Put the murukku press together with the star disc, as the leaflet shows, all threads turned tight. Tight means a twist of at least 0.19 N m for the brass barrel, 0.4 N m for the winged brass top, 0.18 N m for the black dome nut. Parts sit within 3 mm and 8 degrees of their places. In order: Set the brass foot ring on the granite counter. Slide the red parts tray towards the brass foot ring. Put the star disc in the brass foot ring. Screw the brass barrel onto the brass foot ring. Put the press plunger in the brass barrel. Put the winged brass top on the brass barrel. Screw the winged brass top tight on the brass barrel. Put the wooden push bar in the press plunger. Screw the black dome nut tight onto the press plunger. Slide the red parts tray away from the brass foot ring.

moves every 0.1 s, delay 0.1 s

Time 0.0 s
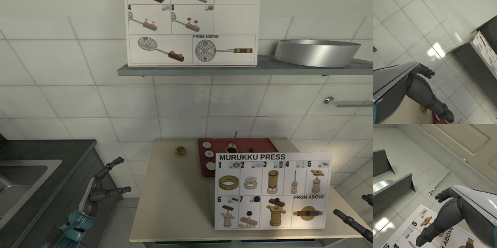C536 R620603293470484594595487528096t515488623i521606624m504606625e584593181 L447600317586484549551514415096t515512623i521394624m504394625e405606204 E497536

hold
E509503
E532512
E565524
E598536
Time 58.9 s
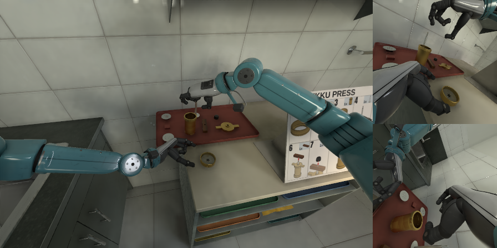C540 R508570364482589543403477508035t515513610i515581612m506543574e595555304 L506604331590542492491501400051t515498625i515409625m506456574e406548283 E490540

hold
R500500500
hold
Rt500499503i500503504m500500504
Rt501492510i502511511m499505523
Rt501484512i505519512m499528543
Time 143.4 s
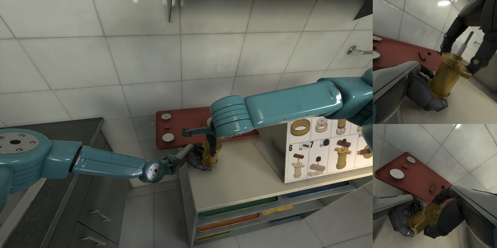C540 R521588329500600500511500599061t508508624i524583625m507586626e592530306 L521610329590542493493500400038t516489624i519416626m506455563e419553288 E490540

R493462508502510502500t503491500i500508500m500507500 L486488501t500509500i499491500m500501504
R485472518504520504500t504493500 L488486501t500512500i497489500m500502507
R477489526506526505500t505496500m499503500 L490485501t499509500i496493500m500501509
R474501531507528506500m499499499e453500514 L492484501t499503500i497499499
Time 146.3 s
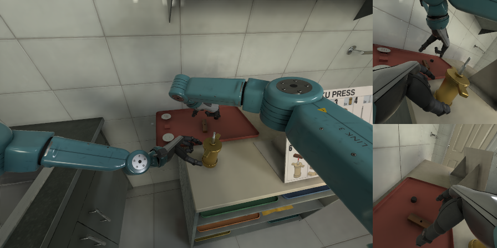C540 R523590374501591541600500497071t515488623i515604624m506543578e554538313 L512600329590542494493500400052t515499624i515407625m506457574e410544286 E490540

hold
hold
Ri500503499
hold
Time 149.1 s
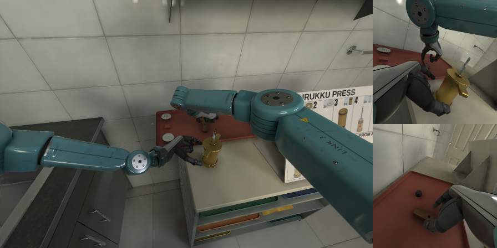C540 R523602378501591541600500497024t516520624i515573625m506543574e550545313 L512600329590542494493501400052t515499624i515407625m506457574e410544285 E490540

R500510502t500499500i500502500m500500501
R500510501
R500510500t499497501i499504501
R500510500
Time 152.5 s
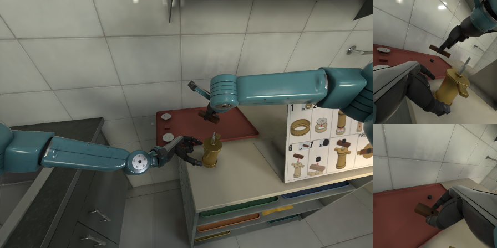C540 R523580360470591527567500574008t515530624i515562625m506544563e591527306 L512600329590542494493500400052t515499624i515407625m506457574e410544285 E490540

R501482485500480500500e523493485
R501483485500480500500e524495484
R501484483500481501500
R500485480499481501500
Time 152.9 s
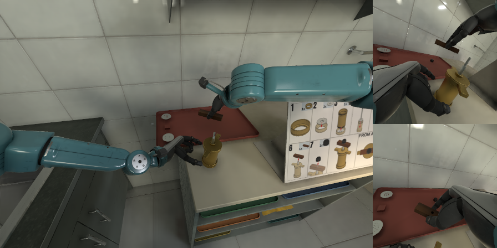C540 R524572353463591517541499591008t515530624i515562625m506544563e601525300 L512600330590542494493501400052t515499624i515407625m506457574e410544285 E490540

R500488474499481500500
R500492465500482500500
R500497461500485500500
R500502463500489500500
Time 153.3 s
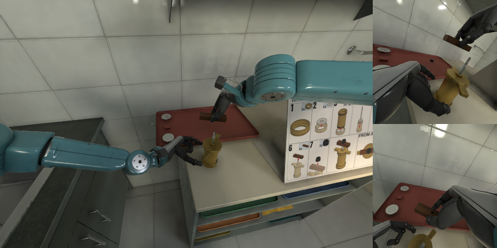C540 R523567341459591506515500599008t515530624i515562625m506544563e610525293 L512600330590542494493500400052t515499624i515407625m506457574e410544285 E490540

R500504473499493500500e509501490
R500502487e504498495
hold
R500500500
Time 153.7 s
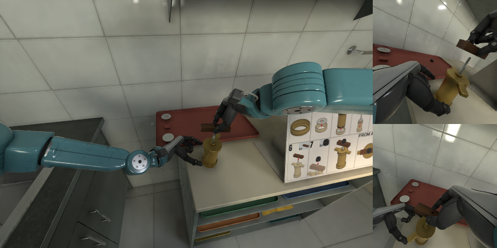C540 R524568330459591502503500600008t515530624i515562625m506544563e615526289 L512600329590542494493500400052t515499624i515407625m506457574e410544286 E490540

hold
hold
R500502500501500500500
R500504499501500499500
R500505499501500499500
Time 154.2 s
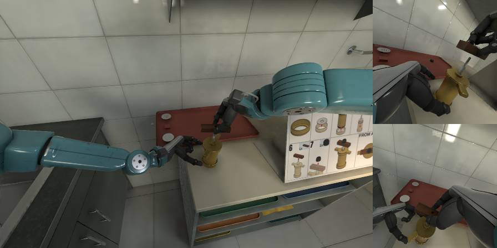C540 R524568329459591502503499600008t515530624i515562625m506544563e615526289 L512600329590542494493501400052t515499624i515407625m506457574e410544285 E490540

R500504499
R500504500
R500504500
R500504500
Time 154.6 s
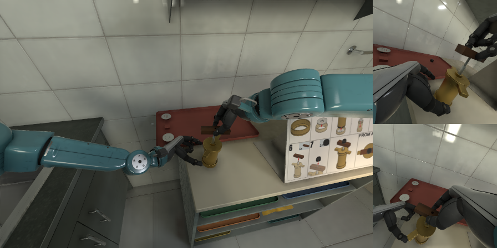C540 R524570329460592503503499600008t515530624i515562625m506544563e614526289 L512600329590542494493501400052t515499624i515407625m506457574e410544285 E490540

R500504500
hold
hold
hold
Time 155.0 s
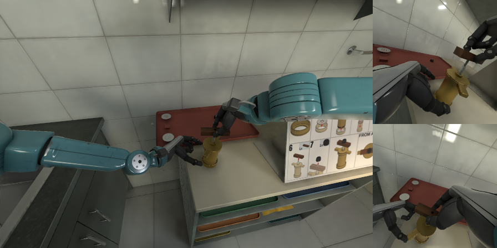C540 R524571329460592502503499600008t515530624i515562625m506544563e614527289 L512600329590542494493500400052t515499624i515407625m506457574e410544285 E490540

R500503500501500500500
R500507500
R500509499501500500500
R500509500
R500508500
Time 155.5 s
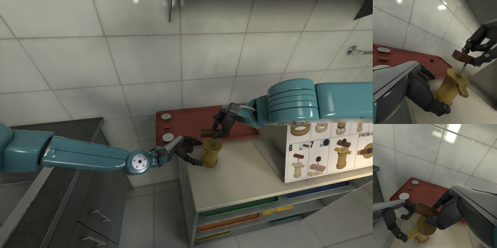C540 R524574329460592504503498600008t515530624i515562625m506544563e615528289 L512600329590542494493500400052t515499624i515407625m506457574e410544285 E490540

R500505500
hold
R500501500
hold
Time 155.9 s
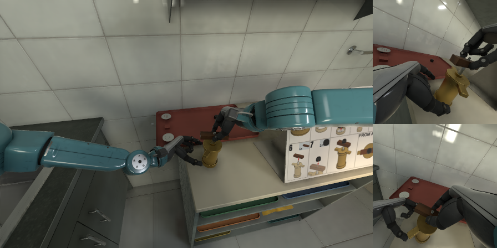C540 R524576329460591504504497600008t515530624i515562625m506544563e615530290 L512600329590542494493501400052t515499624i515407625m506457574e410544285 E490540

hold
Rt501508498i501492498m500501500
Rt500503499i500497499
Rt500499500i500501500m500499500
Rt500499500i500501500m500499500
Rt500498500i500502500
Rt500498500i500502500
Rt500494500i500506500m500500502
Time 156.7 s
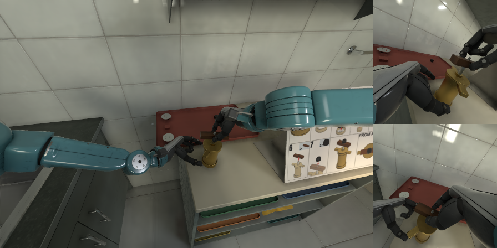C540 R524576329460592504504497600011t515528624i515564626m507544563e615530290 L512600329590542494493500400052t515499624i515407625m506457574e410544285 E490540

Rt500494500i500508500m500500504
Ri500506500m500500508
Rm500499507
Rm500500506
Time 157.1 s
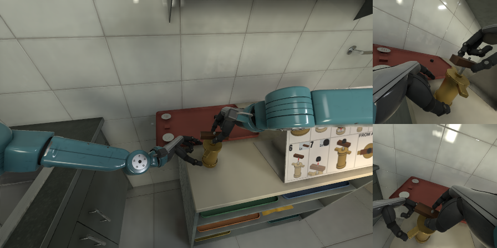C540 R524576329460592504504497600020t515522624i515572626m507543568e615530290 L512600329590542494493501400052t515499624i515407625m506457574e410544285 E490540

hold
R500496500
R500477501500502499500m500500501
R502460505501505499500e496479498
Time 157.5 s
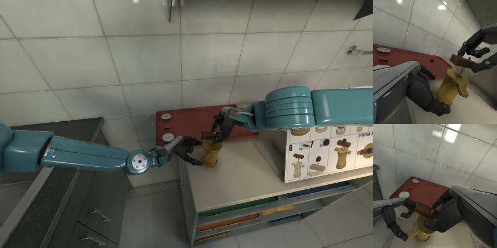C540 R524576329460592504503497600021t515522624i515573626m507543573e615529290 L512600329590542494493500400052t515499624i515407625m506457574e410544285 E490540

R506469519503510499500e493483502
R510491534504515498500e490492508
R513510543505518497500
R514520546505519497500
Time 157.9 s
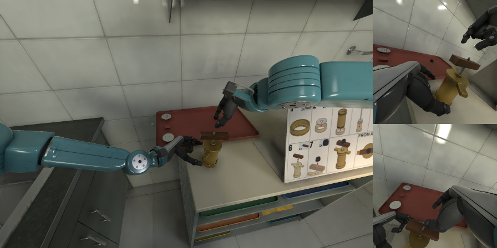C540 R526565337463592512517494598021t515522624i515573626m507543574e612524291 L512600330590542494493501400052t515499624i515407625m506457574e410544286 E490540

R514524547505519497500
R514525547506519497500
R514525547506519497500e476509519
R514525547506519497500e476509518
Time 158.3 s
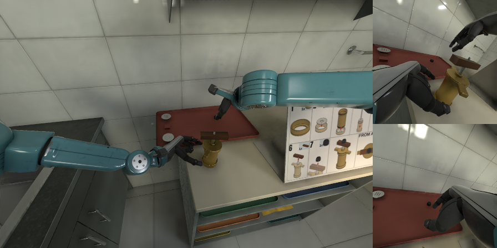C540 R532574357472592527542486590021t515522624i515573626m507543574e604527298 L512600329590542494493501400052t515499624i515407625m506457574e410544286 E490540

R514525547506519497500e472513519
R514525548506519497500e469515519
R514525548506519497500e466516518
R512523544506517497500e465517516
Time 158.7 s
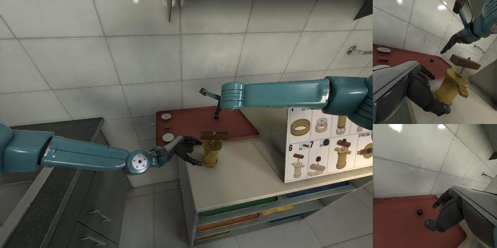C540 R538584377485590540564478574021t515522624i515573626m507543574e593532306 L512600329590542494493500400052t515499624i515407625m506457574e410544285 E490540

R508515528504511498500
hold
R501501501
hold
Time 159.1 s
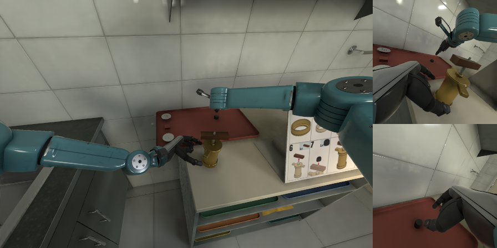C540 R542590390495589546574473561021t515522624i515573626m507543574e583536310 L512600329590542494493500400052t515499624i515407625m506457574e410544285 E490540

hold
hold
hold
Rt500496501i500505501m499500505
Rt500486502i501516501m499505523
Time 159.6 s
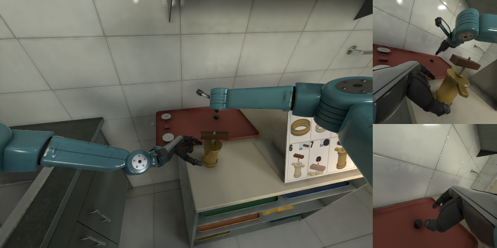C540 R542590390495588546574473561021t515522624i515573626m507543574e583537310 L512600329590542494493501400052t515499624i515407625m506457574e410544286 E490540

Rt500475501i503522501m498529544
Rt500473498i507525498m498552543
Rt500481497i506517497m499553525
Ri505509498m503536506
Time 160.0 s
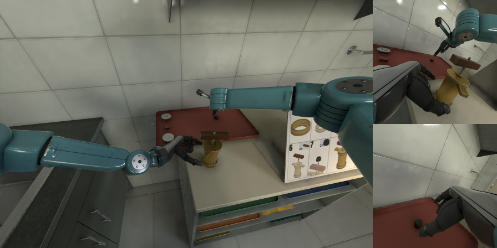C540 R542590390495588546574473561071t515498626i519597627m503570619e583537310 L512600329590542494493500400052t515499624i515407625m506457574e410544285 E490540

Rt500496499
Rm502506499
R500501501t500502501i501497501m501498500
R500504503496500500500t500508501i500492500m500491500
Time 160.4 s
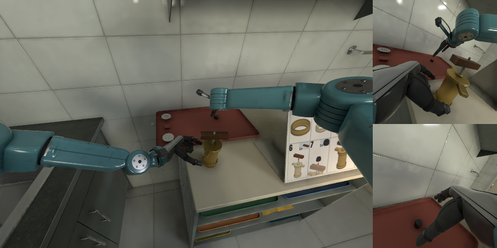C540 R542590390495588546574473561096t515488623i523604625m506605626e583537310 L512600329590542494493500400052t515499624i515407625m506457574e410544285 E490540

R499507505493500499500t500512501i500489500m500488500
R499508507491500499500t500513501i500491499m500489500
R499509507491500499500i500490500m500488500
R499509507491500499500i500488500m500488500
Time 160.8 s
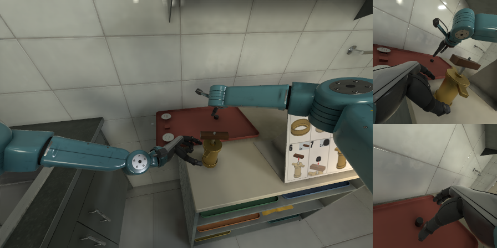C540 R542592391495592539574477563078t515500626i523592625m506593625e580537311 L512600329590542494493500400052t515499624i515407625m506457574e410544285 E490540

R499508507491500499500t500502498i500488500m500488500
R499508507491500499500t500507499i500489500m500489500
R499509506492500499500t500509500i500495500m500495500
R499509506492500499500t500511500i500497500m500496500
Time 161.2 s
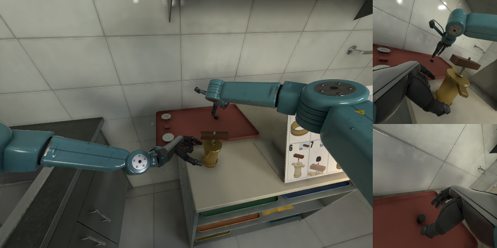C540 R542596394497596526574485566056t515507625i523578625m506578626e574539312 L512600329590542494493501400052t515499624i515407625m506457574e410544285 E490540

R499509507491500499500t500501500i500498500
R499509507492500499500t500503499i500496499m500495499
R499509506492500499500t500503500i500499500m500499500
R499509505493500499500t500505500
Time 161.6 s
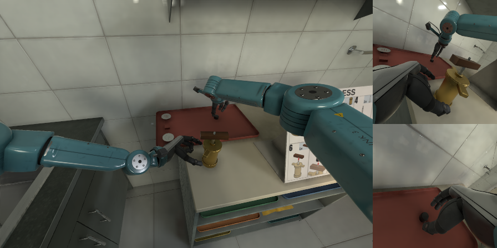C540 R541600396498599514574492567045t515514624i523573625m506574625e566542313 L512600329590542494493501400052t515499624i515407625m506457574e410544285 E490540

R499510505494500499500t500502500i501500500m500501500
R499511504495500499500t500502500i500501500m500501500
R500510502496500499500
R500511501496500500500i500501500
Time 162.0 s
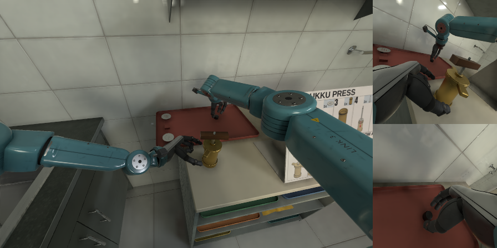C540 R541604398499600504574498568041t515518624i524573625m506574625e556546313 L512600329590542494493500400052t515499624i515407625m506457574e410544285 E490540

R500510501497500500500
hold
hold
hold
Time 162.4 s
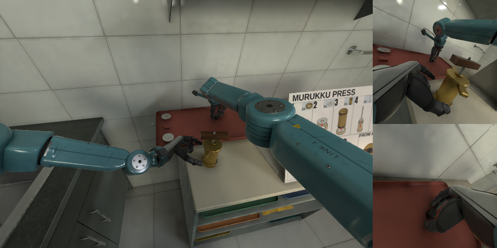C540 R541608398499600500574501568041t515519624i524574625m506574625e548549312 L512600329590542494493500400052t515499624i515407625m506457574e410544285 E490540

hold
hold
Rt500505500i500495500m500495500
hold
Rt500505500i500495500m500495500
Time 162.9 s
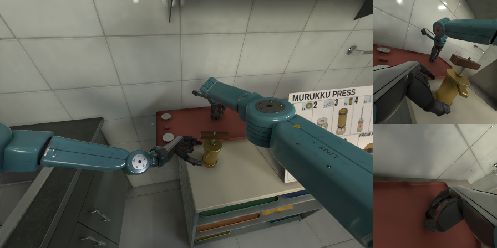C540 R541608398500600500574500568038t515520624i524573625m506573625e548549312 L512600329590542494493500400052t515499624i515407625m506457574e410544285 E490540

Rt500504500i500495500m500495500
Rt500504500i500495500m500495500
Rt500504500i500495500m500495500
R500501500t500505500i500495500m500495500
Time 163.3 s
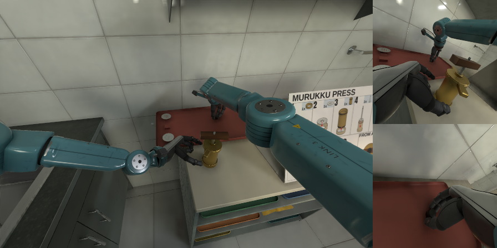C540 R541608398500600500574500568026t515526624i524566625m506566625e548549312 L512600329590542494493500400052t515499624i515407625m506457574e410544285 E490540

Rt500505500i500495500m500495500
Rt499500500i500495500m500500499
Rt500505498i499498499m500498498
Rt501513496i499496498m500494497
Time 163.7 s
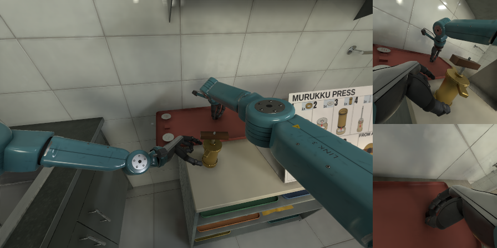C540 R541608398500600500574500568021t515527625i524561626m506563625e548550312 L512600329590542494493501400052t515499624i515407625m506457574e410544286 E490540

Rt501515496i499496498
R499494498500498500500
R498485494500496500500t501512497i499495498
R499477490500494500500m499493498e538477505
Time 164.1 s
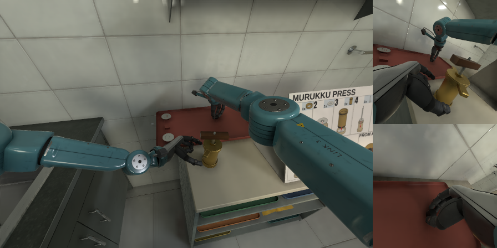C540 R541607397500600500572500569018t515530624i524562625m507563625e550549313 L512600329590542494493500400052t515499624i515407625m506457574e411544285 E490540

R498476488500494500500t501514496i499494498e533476501
R495475482500491500500t501516495i499493498m500492497
R492474472499487500500m500491497
R491471463499484500500t502517495i499492498
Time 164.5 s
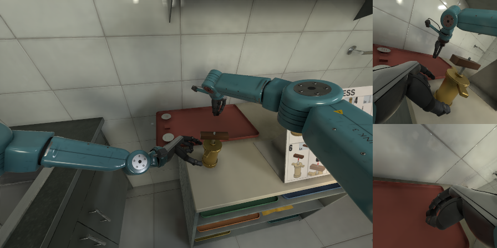C540 R539598392500600501566500575018t515530624i524562625m506563625e565540314 L512600329590542494493501400052t515499624i515407625m506457574e410544285 E490540

R490469458499482500500m499491496
R488468457499481500500
R488468456499481501500e532478486
R488468456499481501500
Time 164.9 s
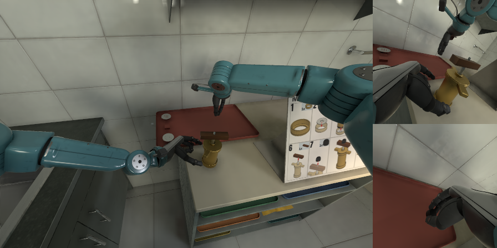C540 R535584374500600501542499591017t516530624i524561625m506562625e583530309 L512600329590542494493500400052t515499624i515407625m506457574e410544285 E490540

R488469456499481500500
R488470456499481500500
R487471455498482500500
R487476453499483500500e513486488
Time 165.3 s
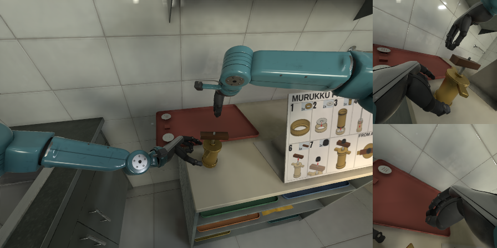C540 R530572355500600501516499599017t516530624i524561625m506562625e594523304 L512600329590542494493500400052t515499624i515407625m506457574e410544285 E490540

R486486451499486500500
R487495452499490500500
R489500459499493500500
R491503470499487500500
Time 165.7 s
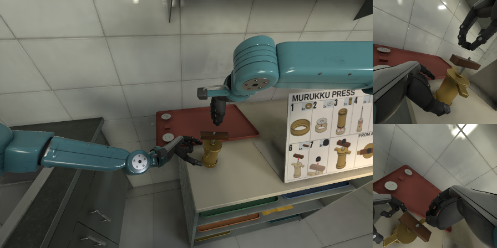C540 R525566335500600501498499600017t516530624i524561625m506562625e598519300 L512600329590542494493500400052t515499624i515407625m506457574e410544285 E490540

R494503484499469499500t500516495m500492497
R498501495498454499500e530516484
R501500500499448500500t501517495e530517483
R500499501500447501500
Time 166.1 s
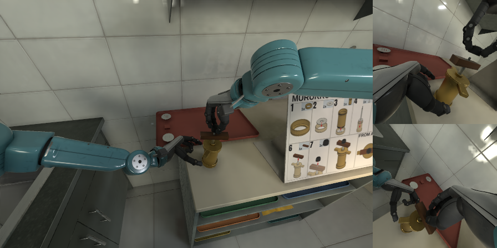C540 R523567329501600499452501588017t515530624i524561625m506562625e605523296 L512600330590542494493501400052t515499624i515407625m506457574e410544286 E490540

R500500501500448501500
R500499502500449501500
R500499501499449501500
R500500501499448500500e483508516
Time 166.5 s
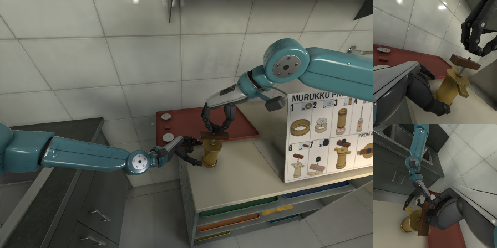C540 R523567329501600500405501532017t515530624i524561625m506562625e611529293 L512600330590542494493501400052t515499624i515407625m506457574e410544286 E490540

R500500501500447500500
R500500500500446500500
R500500500500445500500
R500500500500444500500e456502524
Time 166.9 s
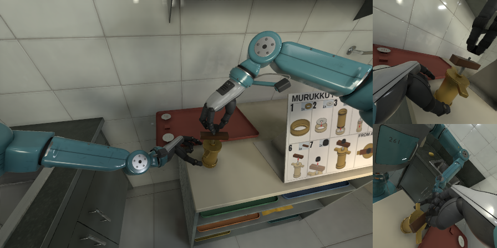C540 R523567329501600500406501466017t515530624i524561625m506562625e601533301 L512600330590542494493501400052t515499624i515407625m506457574e410544286 E490540

R500500500500444500500
R500500500500447499500
R500501500500465499500
R500500500501486499500
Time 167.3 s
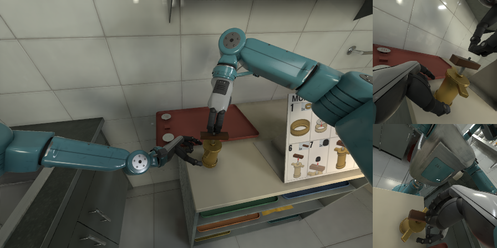C540 R523567329499600500464500407017t515530624i524561625m506562625e583534310 L512600330590542494493500400052t515499624i515407625m506457574e410544285 E490540

Rt501515496i498493498m500492497
Rt501511497i498495498m500494498
R500501501500500499500
Rt501512497
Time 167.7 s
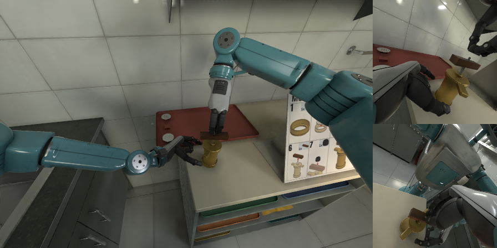C540 R523567329500600501470501405017t515529624i524561625m506562625e580534311 L512600330590542494493501400052t515499624i515407625m506457574e410544286 E490540

hold
R500501500e500497500
R500504501501500500500e502498499
R500506501
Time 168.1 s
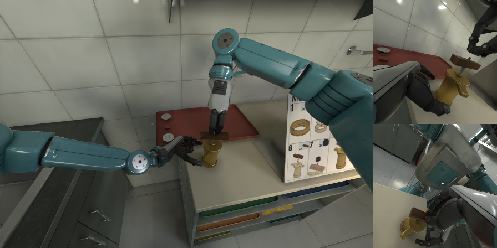C540 R523568329501600500470501405018t515529624i523561625m506563625e580534311 L512600330590542494493500400052t515499624i515407625m506457574e410544286 E490540

R501506500
R501504500
R500503500
R500503500
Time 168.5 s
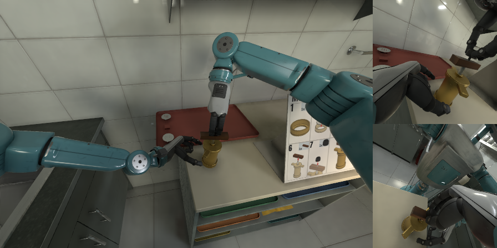C540 R524570329501600501470501405018t515529624i523561625m506563625e580535311 L512600330590542494493500400052t515499624i515407625m506457574e410544285 E490540

R500504500
R500504500
hold
Rt501514496m500493497
Rt501516495i499493498m500492497
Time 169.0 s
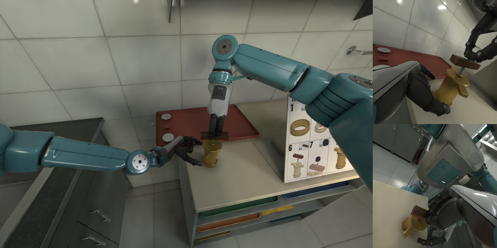C540 R523571329500600501470501405018t515529624i523561625m506562625e581535311 L512600330590542494493501400052t515499624i515407625m506457574e410544286 E490540

Rt501518495i499492498
hold
R500503500
R500504500500503500500
R500505500500521500500
R500505500500542500500e536502488
R500504500500555500500e545500482
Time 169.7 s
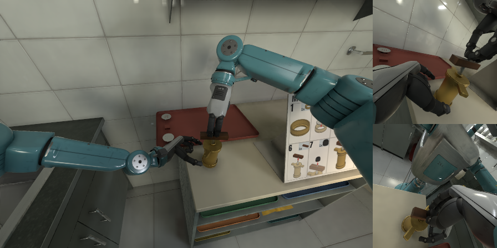C540 R523571329500600502459502409017t515530624i523560625m506562625e584536310 L512600330590542494493501400052t515499624i515407625m506457574e411544286 E490540

R500504500500558500500e548499476
R500504500500558500500e544497474
R500505501500558501500e538495474
R500504501500556501500e529492477
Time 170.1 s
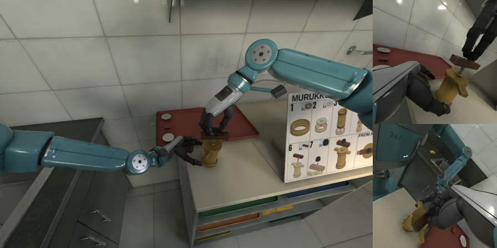C540 R523571329502600501403503476017t514530624i523560625m506562625e602534301 L512600330590542494493501400052t515499624i515407625m506457574e410544286 E490540

R500504500500552501500e521490481
R500504500500551501500
R500504500500551501500
R500504501500551501500
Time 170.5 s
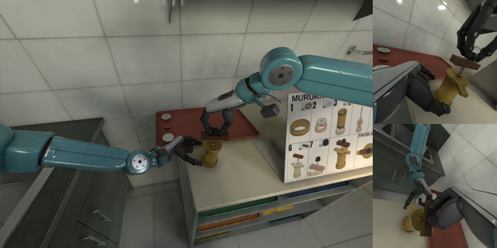C540 R523571329502600500413501549017t514530624i523560625m506562625e611530294 L512600330590542494493501400052t515499624i515407625m506457574e410544286 E490540

R500505501499553500500
R500505501499555500500t503518495i499494498e473482518
R500504501500557500500e462481522
R500504500500558500500e455481523
